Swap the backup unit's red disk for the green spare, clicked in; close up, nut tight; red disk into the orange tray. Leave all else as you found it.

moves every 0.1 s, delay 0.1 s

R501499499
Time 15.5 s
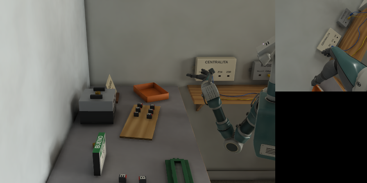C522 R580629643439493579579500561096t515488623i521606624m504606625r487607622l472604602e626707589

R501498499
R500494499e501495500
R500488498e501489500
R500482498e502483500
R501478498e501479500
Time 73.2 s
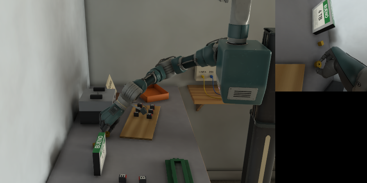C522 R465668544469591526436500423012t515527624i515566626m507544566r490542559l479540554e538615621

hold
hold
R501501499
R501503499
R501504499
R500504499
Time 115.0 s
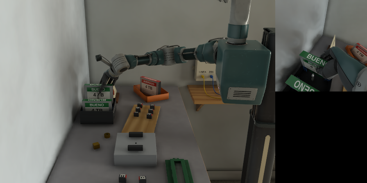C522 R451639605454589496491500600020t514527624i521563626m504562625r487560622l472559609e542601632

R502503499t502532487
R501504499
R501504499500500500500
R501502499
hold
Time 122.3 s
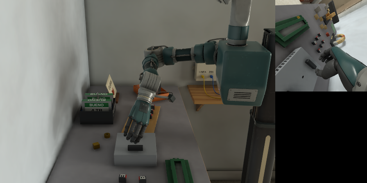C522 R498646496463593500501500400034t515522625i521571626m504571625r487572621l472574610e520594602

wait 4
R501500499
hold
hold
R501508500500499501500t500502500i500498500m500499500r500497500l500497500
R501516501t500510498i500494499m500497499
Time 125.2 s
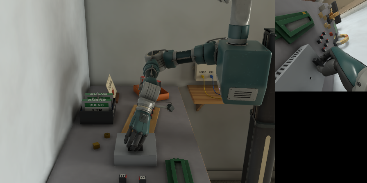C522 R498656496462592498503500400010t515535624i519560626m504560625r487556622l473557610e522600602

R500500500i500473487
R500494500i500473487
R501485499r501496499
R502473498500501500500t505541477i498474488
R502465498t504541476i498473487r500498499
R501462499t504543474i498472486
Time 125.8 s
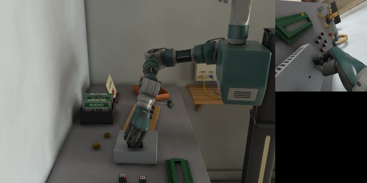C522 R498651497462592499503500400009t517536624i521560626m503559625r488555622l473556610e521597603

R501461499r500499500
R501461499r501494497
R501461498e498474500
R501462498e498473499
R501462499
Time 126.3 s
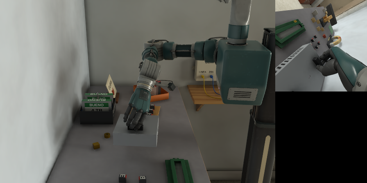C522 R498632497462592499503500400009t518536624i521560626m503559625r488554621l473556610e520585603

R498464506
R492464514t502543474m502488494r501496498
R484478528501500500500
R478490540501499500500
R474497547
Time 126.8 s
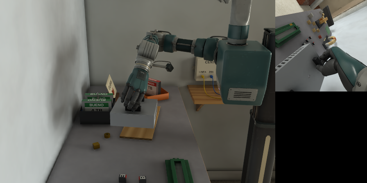C522 R494615502462592499503500400009t518536624i521560626m504559625r488553621l473556610e522575608

R473498548501499500500
R473499548502499500500t501543474r500496498
R474499547502499500500
R474499547502499500500
R474500547e514502518
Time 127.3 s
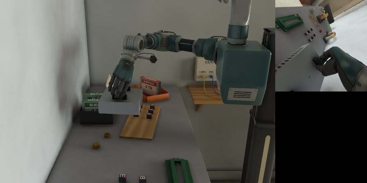C522 R480614527462592500505501400009t518535624i522560626m505559625r488553621l473556610e531579624

R473499547502499500500e513500516
R474499547e511501513
R474499547502499500500t500543475
R474498547
R473498547501499500500
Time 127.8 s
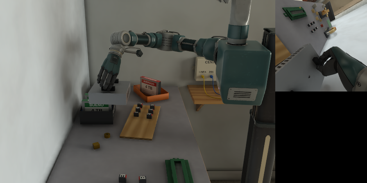C522 R465614552462592501506503400009t518535624i522560626m505559625r488553621l473556610e538581631

R474499547501499500500
R474500546502499501500
R476503543502499501500e496500496
R483514531e496504496
R490523518e497507497
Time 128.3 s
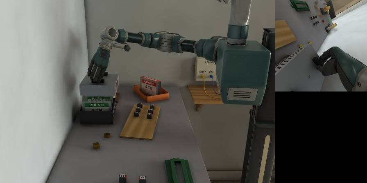C522 R451615577461592501508504400009t517535624i522560626m505559625r488554621l473556610e538583631

R497525507
R500518502
R501510499501500500500
hold
Rt499543475
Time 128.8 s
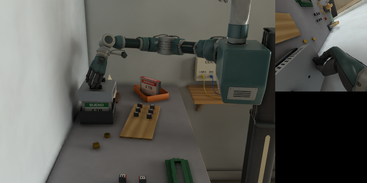C522 R448625582461592501508505400009t517535624i522560626m505559625r488554621l473556610e538587631

hold
R502498499
hold
hold
R501499499500498500500
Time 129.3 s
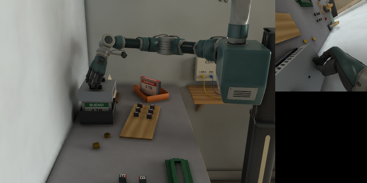C522 R448625582461592501508505400009t517535624i522560626m505559625r487554621l473556610e538587631

R501500499499498500500
R500500499499498500500
hold
hold
hold
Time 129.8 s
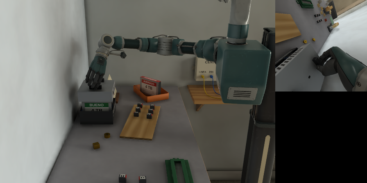C522 R448625582462592499511503401009t517535624i522560626m505559625r487554621l473556610e537587631

hold
R502500498500500501500
hold
R501501499
R501502499500500500500t498543475i498472486r501495498
R501504499
R501506499
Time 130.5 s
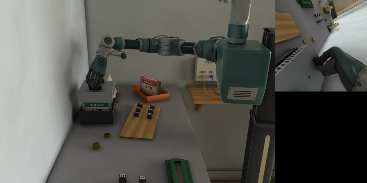C522 R448626582461592498511503401009t517535624i521560626m505559625r487554621l473556610e538588631

R501508499
R501510498
R501510499
R501508499
R501504499
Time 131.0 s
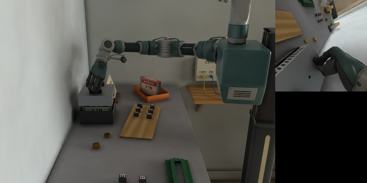C522 R448631582461592498511502401009t516535624i521560626m505559625r488554621l473556610e538590631

hold
hold
hold
R502500499
R502502500
R502503501501501501500
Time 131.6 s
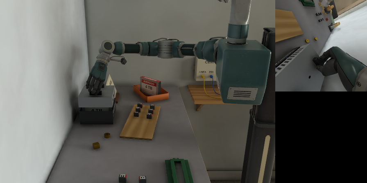C522 R448633582461592498511502401009t516535624i521560626m505559625r488554621l473556610e538591631

R502504500
R502504499
R502505498
R501505498t499542476m500487493r501493497
R501506499
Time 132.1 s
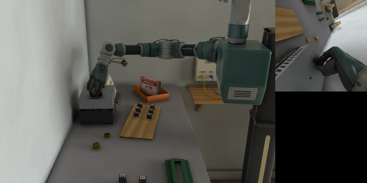C522 R448635582460592499510503401009t515536624i521560626m505560625r487556622l473556610e539592631

R500506499
R501507499
R501498499t501540477m501484492r502490495
hold
hold
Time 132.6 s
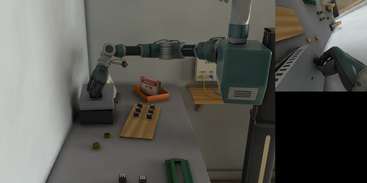C522 R448636582460592499510503401009t513536623i520560626m503561625r488557622l473556610e539593631

hold
Rt502540477r501491496
R501499499
R501497499
R501494499
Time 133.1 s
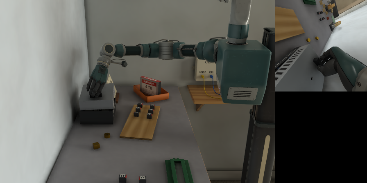C522 R448636582460592499510503401009t513536623i520560626m503561625r488557622l473556610e539593631

R501490499
R501488499
R501489498500500500500
hold
hold
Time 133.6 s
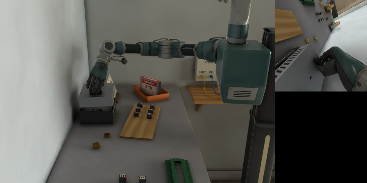C522 R448632582460592498510503401009t514536624i520560626m503560625r488556622l473556610e539592631

hold
R501489499
R501481499
R501477498t502541477r500493497
R502481498
R502488499
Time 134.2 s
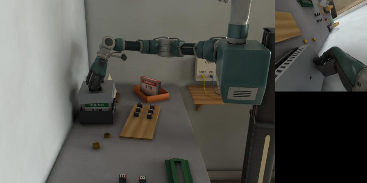C522 R448627582460592498510503401009t514535624i520560626m503560625r488555622l473556610e538589631

R501495499
hold
hold
R502503499499501501500
R503507498498502502500
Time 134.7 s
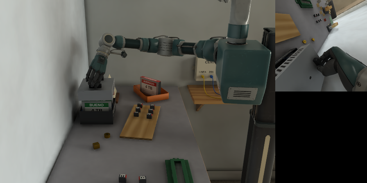C522 R448624582460592498510503401009t514535624i520560626m503559625r488555621l473556610e538588631

R502507499498502502500
R501504499
R501504499
R501506498
R501508499e500503499
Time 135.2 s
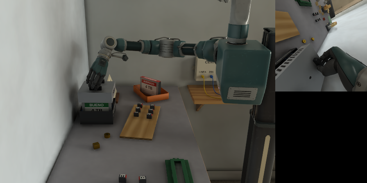C522 R448627582458591497508500400009t515535624i520560626m503559625r488555621l473556610e540591633

R501510499e499502499
R502510499e501503500
R501508499e500504499
R501504499e499504498
R501501499e500501499
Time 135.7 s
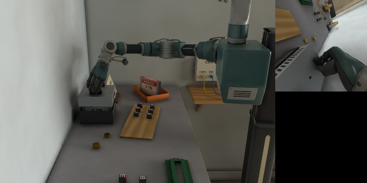C522 R448632582458591497508500400009t515535624i520560626m503559625r488555621l473556610e540592633

hold
hold
R501499499
R501501499501499500500
R501503499
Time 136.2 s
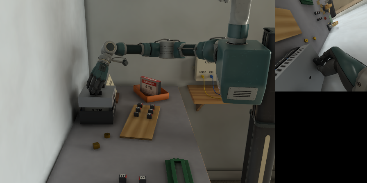C522 R448633582458591497508500400009t515535624i520560626m503559625r488555621l473556610e540593633

R502504499500499500500
R502504500
R501504500
R501504499
R501504499
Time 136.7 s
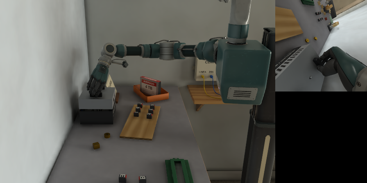C522 R448636582459591496509500400009t515535624i520560626m503559625r488555621l473556610e540594632

R501504499
R501504499
R501505499
R501505499
R501504499
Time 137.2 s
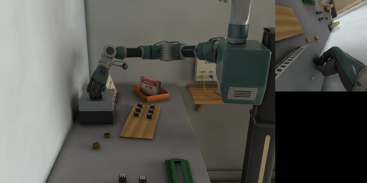C522 R448638582458591496509500400009t514535624i520560626m503559625r488555621l473556610e540595632

R501499499
hold
hold
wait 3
Rt501531486i500479491m502489495r500496498
Rt500509497i500494498m501497499r500499499
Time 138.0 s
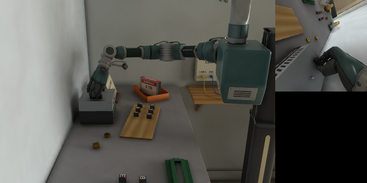C522 R448638582459591496509500400009t514535624i520560626m503559625r488555621l473556610e540595632

Rt500499500i499501500m500501500r500501500l500501500
R501499500t499499500i499502500m499501500r500502500l500502500
R501491499t499499500i499502500m499502500r500503500l500503500
R501481499t499498500i500502500m499502500r500503500l500503500
R501473499t499493499i499505499m500506499r500509500l500508500
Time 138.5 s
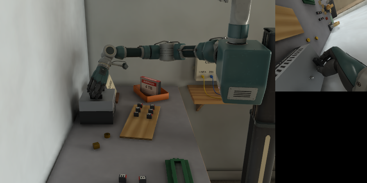C522 R448637582459591496509500400014t515533624i520563626m503562626r487556621l473558610e540595632

R501471498t500489500i500510500m501511500r500512500l499513500
R501475498i501508500m501508500r500512500l500512500
R501483498t501495500i501504500m501504500l500509500
R501491499
hold
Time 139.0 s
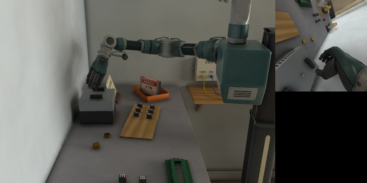C522 R448625582458591496509500400034t515522624i521572626m503571625r487570621l472572610e539590632

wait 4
Rt500499501i500502500
Rt500492502i499510502m501492496r500495498l500499499
Rt500480502i497522501m502476477r501482487l503485495
Rt500471499i495529498m502475462r502471467l506470481
Rt500473497i495524496m503484461r502474454l506468463
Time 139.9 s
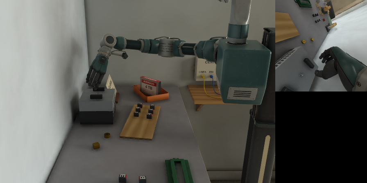C522 R448624582459591496509500400042t515514626i520582627m503560618r487564618l473570608e539590632

Rm502495473r502489462l503481459
Ri499505499m500498489r501498478l501494472
Rm500499494l500500486
Rr500500497
Rm500500497r500500498l500501497
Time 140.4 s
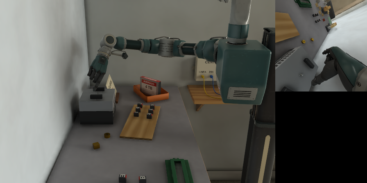C522 R448624582459591496509500400072t515488623i515606624m506543577r490540568l479539563e539590632

hold
R503499493500503500500t500510502i500495502
R507499484500509500500t500516502i500489502
R512500472500516500500t500515501i500489501e507495508
R516500462500521500500t500511500i500488500
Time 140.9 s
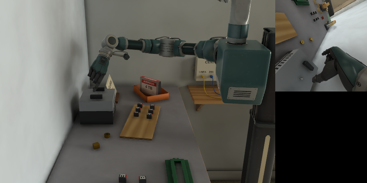C522 R450624579459591500501500400056t515499625i515597626m506543574r490540566l478539560e540590633

R519499455500525500500t500509500i500490500
R520499451500527500500t500512500i500488500
R519501451499527500500t500512500i500488500
R519506453499526500500t500503500i500494500
R516514459499523500500t501510498i501489499m500500499r500500499l501500499
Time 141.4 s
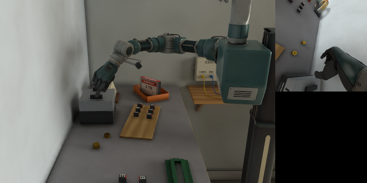C522 R459625557463591517458500409031t515516625i515580625m506543574r490540566l478539560e540585633

R513522467499519500500t500499500i500498500m500501500r499500500l501500500
R509530478500514500500t500502500i500498500r500500501
R506535487500509500500t501512498i501487498m500500499r500500499l500500499
R503535493500504500500t500501500i499500500m500500501r501500500l500499500
R501534497i499502500e500516496
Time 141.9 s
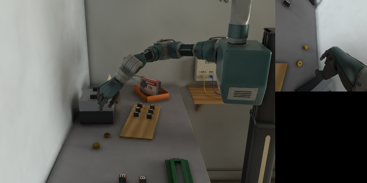C522 R465639544469591526436500423018t516524624i516569625m506544573r490540566l479539559e533591625

R501534499m500500501r500500501l500500501e502515498
R501534499e502516497
R501531499
R500523499
R501515499
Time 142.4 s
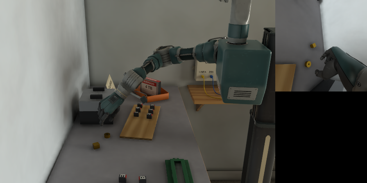C522 R465656544469591526436500423025t515519624i515575625m506544574r490540566l479539560e534599623

R501507499
hold
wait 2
R501508500t500503500i500498500
R501517501500501500500t500510499i501491499m500500498r500500498l500500498
R502522501t500503500i500498500m500500499r500500499l501500500
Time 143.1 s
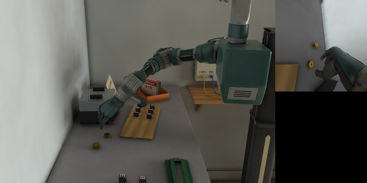C522 R465659544469591526436500423025t515519624i515575625m506544574r490540566l479539560e534602623

R501520500t500499500m500500501r499500500
R501517499m500500501r500500501l500500501
R501514499
R501508500
hold
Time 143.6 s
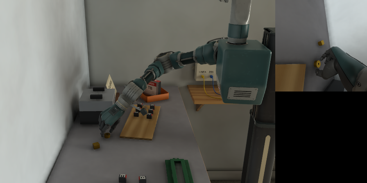C522 R465669544469592526435500424022t515521624i515572625m506544574r490540566l479539560e535608621

hold
hold
Rt500503500i500498500
Rt500509500i500492500
Rt500503500i500496500
Rt500506499i500495499m500500499r500500499l501500499
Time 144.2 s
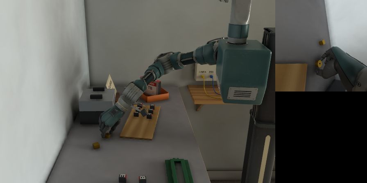C522 R465670545469592526435500424015t515526624i515569625m506544574r490540566l478539560e536608621

Rt500510498i501491498m500500497r500500497l501500497
Rt501514497i502488497
Rt501512497m500500497r500500497l501500497
R501497499t501512497i501488497m500500497r500500497l501500497
R501489498m500500497r500500497
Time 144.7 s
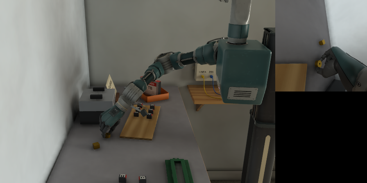C522 R465670545469592526435500424011t515529624i516566625m506544571r490540563l479539557e536608622

R501477498i501488497m500500497r500500497l500500498
R501464499m500500497r500500497l500500498e496480505
R501456499e495474506
R501452498m500500497r500501498l500501498e495473505
R501451498e496474504
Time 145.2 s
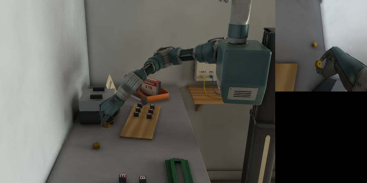C522 R465654545469591526435500424011t515529624i515566625m507544566r491540559l479539553e534601623

R501450500500499500500
R500450504500497500500m500501498r499501499l500501499
R497455515501489500500
R493462527501481500500
R490475537500475499500r500501499l500501499
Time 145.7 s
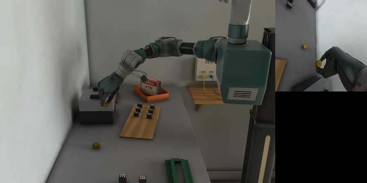C522 R464630548466591523444500417011t515529624i515566625m507545563r490541557l478541552e534588627

R489488542500472499500
R487496543500470500500
R487499543500470500500
R487499543500469500500
R487499544500468500500
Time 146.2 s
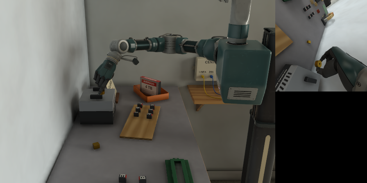C522 R457626570460592505490501401011t515529624i515566625m507545563r490542556l478542551e543586637

R488499543500468500500
R488499542500470500500
R489501536501473500500
R491502530501477501500
R495506519501484501500
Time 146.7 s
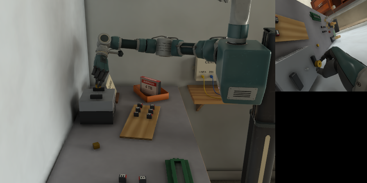C522 R450626591463591483540500409011t515529624i515566625m507545563r490542556l478542551e536588629

R498510510501492500500
R500509503
R501504499
hold
R502500499501500500500
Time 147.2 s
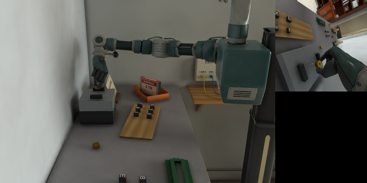C522 R448629595465591479550500413011t515529624i515566625m507545563r490542556l478542551e530588622

hold
R501501499
R501503499
R501505499
R501505499
R502504499e499498499
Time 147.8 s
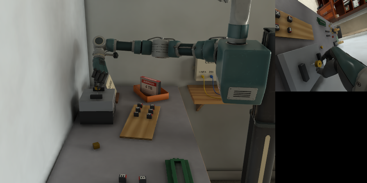C522 R448631595465591480550500413011t515529624i515566625m507545563r490542556l478542551e530589622

R502504499
R502504499
R501506498
R501505498
R501503498
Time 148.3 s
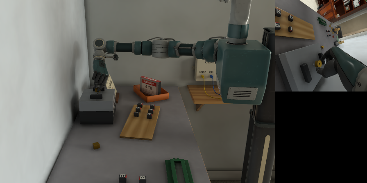C522 R448634595465591480550500413011t515529624i515566625m507545563r490542556l478542551e531589622

R501501498
R501501497
R501502497
R501502498
R502503499
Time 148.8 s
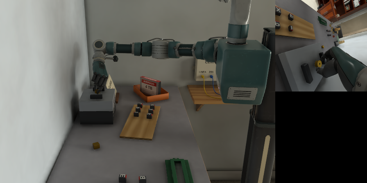C522 R448636595465591480550500413011t515529624i515566625m507545563r490542556l478542551e530590622

R502503499
R502504499
R501503499
R501504499
R501504499
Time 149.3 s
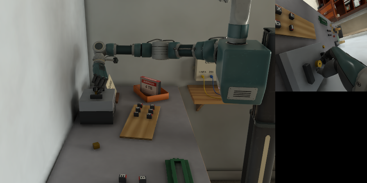C522 R448638595465591480550500413011t515529624i515566625m507545563r490542556l478542551e530591621

R501499499
hold
hold
hold
hold
hold
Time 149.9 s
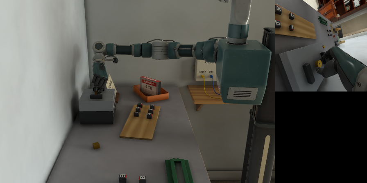C522 R448638595465591480550500413011t515529624i515566625m507545563r490542556l478542551e530591621

R502501498500512500500
R503502498500526500500
R503501498501541498500e534505538
R501500496501551495500t502510497i502489497r500501500e533486535
R500500496499554492500e524470526
